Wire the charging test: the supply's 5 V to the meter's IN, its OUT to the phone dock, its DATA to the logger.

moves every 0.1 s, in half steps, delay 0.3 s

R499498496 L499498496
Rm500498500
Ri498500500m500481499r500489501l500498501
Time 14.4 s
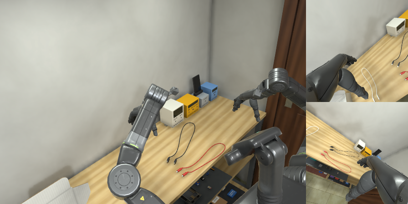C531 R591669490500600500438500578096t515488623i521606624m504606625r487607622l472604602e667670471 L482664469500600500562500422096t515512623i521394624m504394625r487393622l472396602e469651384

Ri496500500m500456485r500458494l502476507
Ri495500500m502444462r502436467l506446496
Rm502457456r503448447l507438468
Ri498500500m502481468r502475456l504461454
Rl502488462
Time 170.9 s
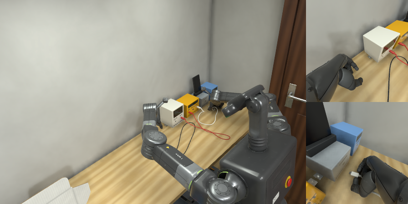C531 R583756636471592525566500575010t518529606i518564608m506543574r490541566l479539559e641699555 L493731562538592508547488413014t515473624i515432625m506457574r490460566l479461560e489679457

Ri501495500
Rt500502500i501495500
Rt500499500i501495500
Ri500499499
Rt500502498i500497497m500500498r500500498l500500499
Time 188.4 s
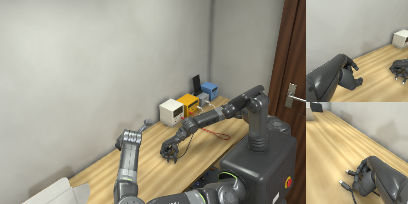C531 R503755516490593464403500525000t518536607i519555608m506544574r490540566l479539559e606704554 L465697475521592532569509428014t515473624i515432625m506457574r490460566l478461560e473664363

Rm500500497r500500497
Rm500500497r500500497l501501498
Rm500500497l500500498
Rm500500497r500500497l500500498
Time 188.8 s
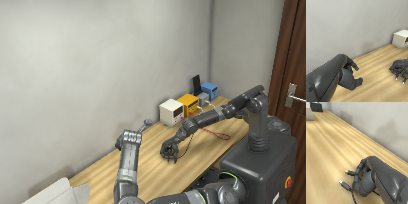C531 R503755516490593464403500525000t518536607i520554609m506544571r490540563l479539557e606704554 L465697475521592532569509428014t515473624i515432625m506457574r490460566l478461560e473664363

hold
Rm500500497r500501497l500501498
R504498501
Rm500500497r500501498l500501498
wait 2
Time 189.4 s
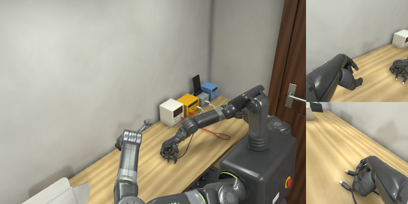C531 R503755516490593464403500525000t518536607i521554609m507544565r490541558l479540553e606704554 L465697475521592532569509428014t515473624i515432625m506457574r490460566l479461560e473664363

R504472501500504500500m500501499r499501499l500501499 L517498517
R505446503500510500500 L533498537500498502500
R510428510498520500500e509466507 L553498558
R515430514494530501500e516466507 L565500570500498502500
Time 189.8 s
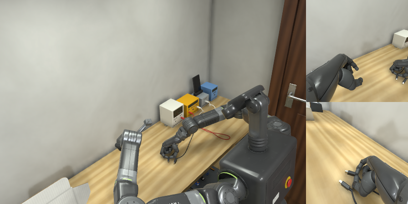C531 R503755516490593464403500525000t518536607i521554609m507544563r490541557l478541552e606704554 L465697475521592532569509428014t515473624i515432625m506457574r490460566l479461560e473664363

R515440518489532504500 L572502577502496502500
R515456518481528507500 L575504578503496504500e504448591
R516468520476526512500 L575508578503496504500e511448600
R518474521474524515500 L572510577503496504500e514458601
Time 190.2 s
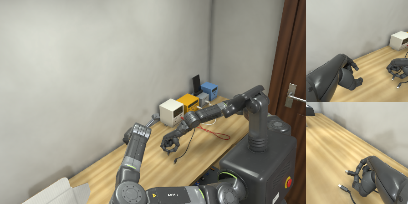C531 R505741518483592463409500541000t518536607i521554609m506545563r490542556l478542551e610697556 L476697488520593532570509429014t515473624i515432625m506457574r490460566l479461560e472654378

R518480521474522515500 L570512575502496502500e518468602
R518480523474522515500 L570514575502496502500e522474606
R521484525474520517500 L570518575503496504500e527482609
R524484530475520519500 L570524573503496504500e531490608
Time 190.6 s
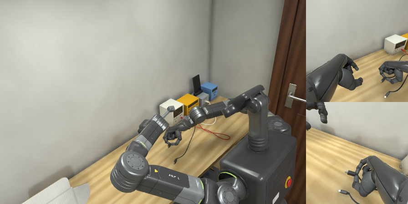C531 R507736522470584454417501556000t518536607i521554609m506545563r490542556l478542551e617699556 L489699502517593534572512431014t515473624i515432625m506457574r490460566l479461560e474647394

R526488534477520520500 L565532572502496502500e535500606
R529490540477520520500 L558540567502496502500
R530494546479516520500 L541542552
R530494546483512517500 L526538532
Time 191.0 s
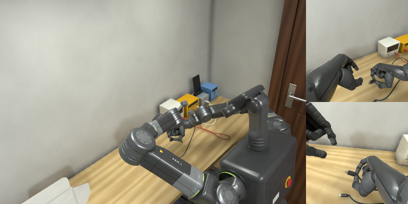C531 R510732527453570446426503567000t518536607i521554609m506545563r490542556l478542551e628702556 L503703519515593535573514433014t515473624i515432625m506457574r490460566l479461560e479642416

R521496529 L510522512
L502506502
R499498496500500500500
hold
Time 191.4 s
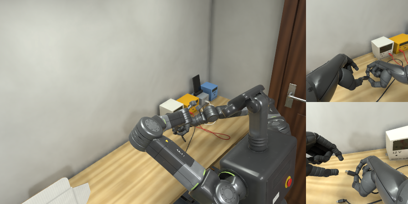C531 R517730538437553443435504576000t518536607i521554609m506545563r490542556l478542551e642705553 L513713531513592536574515435014t515473624i515432625m506457574r490460566l479461560e484646434

R500498498
hold
hold
hold
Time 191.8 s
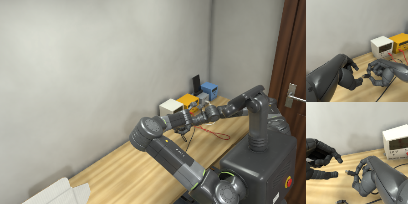C531 R517730538437553443435504576000t518536607i521554609m506545563r490542556l478542551e642705553 L513713531514592536574515435014t515473624i515432625m506457574r490460566l479461560e484646434

R497496496
hold
R499498496
hold
hold
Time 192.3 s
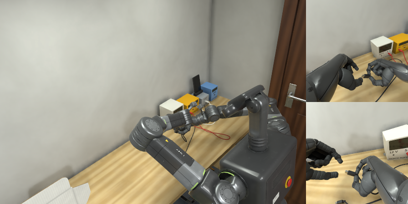C531 R517730538437553443435504576000t518536607i521554609m506545563r490542556l478542551e642705553 L513713531513592536574515435014t515473624i515432625m506457574r490460566l479461560e484646434

hold
L503518504
L506538511t500498500e505518528
L507544515t500497500i500503500
L504534513
R499498496 L503524508
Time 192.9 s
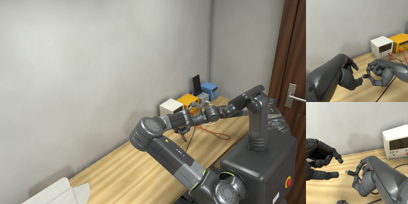C531 R517730538437553443435504576000t518536607i521554609m506545563r490542556l478542551e642705553 L513714531513592536574515435014t515473624i515432625m506457574r490460566l479461560e484647435

L502514502t500498500i500501500
L502506500t501494499i501505499m500500498r500500498l500500498
Rr500501499 Lt500501500i500499500m500499500r499500500l501500500
Lt500497499i500503499r500500499l500500499
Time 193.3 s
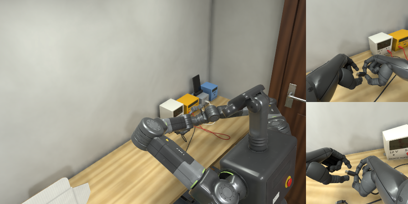C531 R517730538437553443435504576000t518536607i521554609m506545563r490542556l478542551e642705553 L514722535514592536574515435010t515471624i515434625m506457574r490460566l479461560e485651440

Lt500495499i500505499m500500498r500499498l500500498
Rr500501500 L499498496t501491498i501509498m500500497r500500497l501500497
Lr500500497l501499497
Lt501493498i501505499m500500497r500500497l501499498
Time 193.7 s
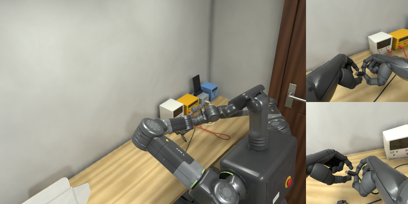C531 R517730538437553443435504576000t518536607i521554609m506545563r490543556l478542551e642705553 L514724535513592536574515435007t515468624i516436624m506456573r490460565l479461559e485652441

Lt500494498i500504499m500500497r500500497l500500498
Lt500493498m500500497l500500498
Li500504499m500500497r500499497l500500498
Lm500500497r500499497l500499498
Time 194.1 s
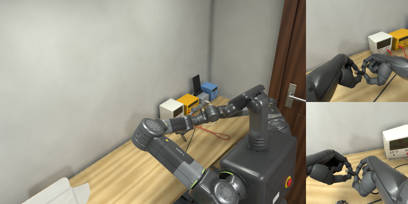C531 R517730538437553443435504576000t518536607i521554609m506545563r490543556l478542551e642705553 L514724535514592536574515435000t516464623i517443623m506456569r490460561l479460555e485652440

Rt500507496 Lt501493498i501505499m500500497l500499498
Rt500503498i499497497m500500503r500499502l500499501 L500498498505504503500t501492498m500500497r500499498l500499498
Rt499495500i498506498m500499506r500499504l501499503 L499498496508508509500m500499498e489516498
Rt499492499i497514499m500499510r500496507l501497506 L501498496513514514500t501491498l500499499e479530494
R500498498500498498500t499491499i498515500m500499508r500498508l501498507 L501498496518520519500i500506498m500499499r499499499
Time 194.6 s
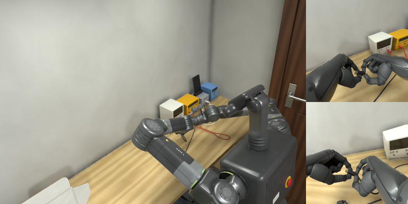C531 R517730538437553443435504576000t518536607i521554609m506545563r490543556l478542551e642705553 L514724535514592536574515435000t515464623i516443624m506456565r490459558l478459552e485652440

R500498498497494496500t499492501m500500506 L501500494522522521500i501507498
R500498498495490495500t500496501i499504500 L501500494522522521500
R500500498493488495500l500500501 L501500494522522521500i501508497r500499500
R498498498493486495500t500499500r500500501l500500501e489484506 L501500494520522521500
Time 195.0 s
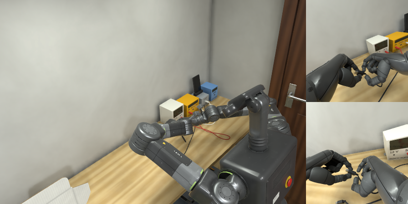C531 R517730538438553442434505575010t517529606i518565608m507543572r490540563l479539556e641705553 L514723535509590543566527430000t516463623i516443624m506455563r490458556l478458551e481657439

R498500498493486493500 L501502494520524523500e481526487
R498496498491486493500e487492504 L501500496522524523500
R499498496490486492500 L501500496522522521500
R499494496493484493500 L501496496522522521500
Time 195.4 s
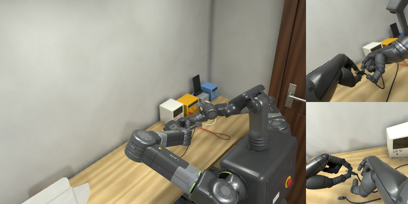C531 R517730538445552435429511569016t517525607i517569608m507544574r490540566l478539559e640702554 L514724534503584555548547426000t515463624i516443624m506455563r490457556l478458551e477662436

R497498494493486493500 L501502494520524521500
R495494495493488493500 L499500494522524521500
R495494493493488495500 L499502494522522521500e482540481
R494494491495490495500 L499502494522522521500
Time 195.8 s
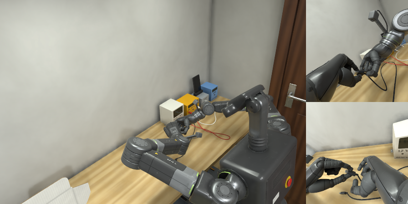C531 R517730537456550425422519559017t517525607i517569608m507544574r490540566l478539560e636702555 L514724534500574568525566429000t515463624i516443624m506455563r490457556l478458551e472670431

R495492493495494497500 L499500496520522523500
R495490493 L499498496520522521500e489534482
R497494492 L499500496522524521500
R497494494 L499502496520522521500
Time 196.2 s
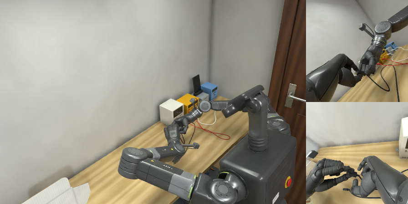C531 R516729536464548420419525552017t517525607i517569608m507544574r490540566l478539560e632703556 L514724534502563578502578437000t515463624i516443624m506455563r490457556l478458551e468678427

L499502496513514514500
hold
R502498498
hold
